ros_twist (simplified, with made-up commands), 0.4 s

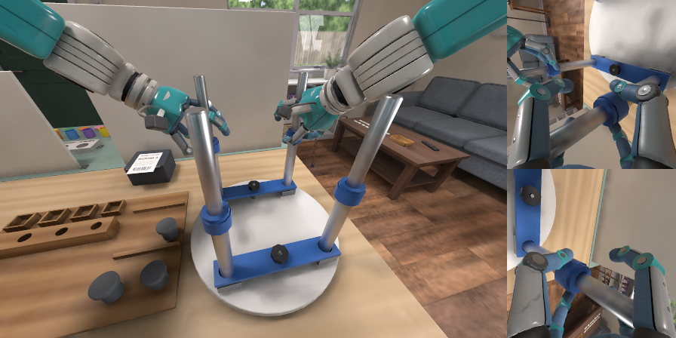R 540 -160 1009, 72 24 -65, 66 -52 54, 64, tips 0 -39 123, 38 0 123, 0 38 123, -39 0 123. L 508 24 1010, 11 -75 -65, -77 34 -53, 64, tips 0 39 123, 39 0 123, 0 -38 123, -40 0 123. Base. Head -8 36. Camera 163 -12 1168, 80 -11 -59, -14 -99 0

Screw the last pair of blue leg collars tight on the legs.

right_twist: {linear: {x: 0.000, y: 0.002, z: 0.001}, angular: {x: 0.00, y: 0.00, z: 0.12}}
right_gripper: {position: 0.064}
right_thumb: {thumb_x: 0.000, thumb_y: 0.000, thumb_z: 0.000}
right_index: {index_x: 0.000, index_y: 0.000, index_z: 0.000}
right_middle: {middle_x: 0.000, middle_y: 0.000, middle_z: 0.000}
right_ring: {ring_x: 0.000, ring_y: 0.000, ring_z: 0.000}
left_twist: {linear: {x: -0.002, y: -0.001, z: 0.000}, angular: {x: 0.00, y: 0.00, z: 0.00}}
left_gripper: {position: 0.064}
left_thumb: {thumb_x: 0.000, thumb_y: 0.000, thumb_z: 0.000}
left_index: {index_x: 0.000, index_y: 0.000, index_z: 0.000}
left_middle: {middle_x: 0.000, middle_y: 0.000, middle_z: 0.000}
left_ring: {ring_x: 0.006, ring_y: 0.000, ring_z: 0.001}
cmd_vel: {linear: {x: 0.000, y: 0.000}, angular: {z: 0.000}}
head: {pan: 0.00, tilt: 0.00}
